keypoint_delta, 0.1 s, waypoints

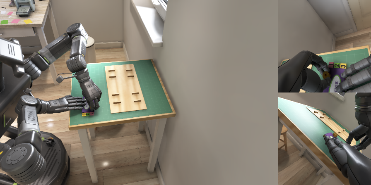R -334 804 655, 14 97 22, 82 -23 52, 30, tips 55 104 75, 27 143 97, 4 153 102, -18 145 98, -40 123 85. L -198 754 656, 0 100 1, -68 0 73, 12, tips 16 -34 123, 23 -61 124, 6 -62 124, -10 -42 56, -22 -41 51. Base. Camera 1563, 4 70 71, 100 -6 0

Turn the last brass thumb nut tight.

R504508501498498501475509486t500500500i500500500m498487512r499491509l500500500 L502500501514500492485500501t502475489i498511496m500512495r500499499l500500500 B500500500
